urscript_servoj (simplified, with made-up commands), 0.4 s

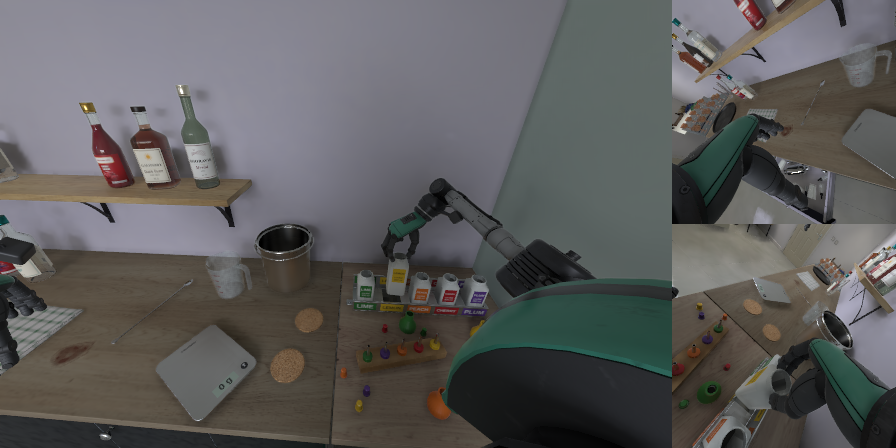R joints 38 64 -16 52 96 -93 -85, 436 -549 224, 0 1 -100, 48 88 1, 35, tips 15 20 124, 24 70 125, 6 70 126, -10 42 56, -22 42 51. L joints 45 22 -18 97 23 -97 20, 571 206 321, 0 0 -100, -100 0 0, 96, tips 15 12 123, 21 -106 124, 4 -106 125, -13 -107 122, -28 -104 102. Torso joints 429. Base. Head -36 29. Camera 76 -54 656, 71 -51 -49, -58 -81 0
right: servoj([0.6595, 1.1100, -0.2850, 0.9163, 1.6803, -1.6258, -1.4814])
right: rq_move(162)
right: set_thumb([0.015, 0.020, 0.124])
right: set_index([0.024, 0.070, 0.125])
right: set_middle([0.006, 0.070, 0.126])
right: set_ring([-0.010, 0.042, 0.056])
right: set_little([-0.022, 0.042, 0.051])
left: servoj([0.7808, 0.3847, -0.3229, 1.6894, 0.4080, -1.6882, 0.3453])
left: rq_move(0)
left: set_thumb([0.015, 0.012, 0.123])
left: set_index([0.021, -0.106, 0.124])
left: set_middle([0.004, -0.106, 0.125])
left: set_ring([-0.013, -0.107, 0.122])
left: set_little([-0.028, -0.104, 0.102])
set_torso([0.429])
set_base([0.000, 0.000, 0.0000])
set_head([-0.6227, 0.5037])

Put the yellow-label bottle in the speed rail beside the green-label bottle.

right: servoj([0.7440, 1.0285, -0.3370, 0.7625, 1.6042, -1.6307, -1.6118])
right: rq_move(201)
right: set_thumb([0.016, 0.032, 0.122])
right: set_index([0.023, 0.063, 0.124])
right: set_middle([0.006, 0.063, 0.124])
right: set_little([-0.021, 0.041, 0.052])
left: servoj([0.7816, 0.3842, -0.3227, 1.6876, 0.4086, -1.6882, 0.3448])
set_base([0.000, 0.000, 0.0004])
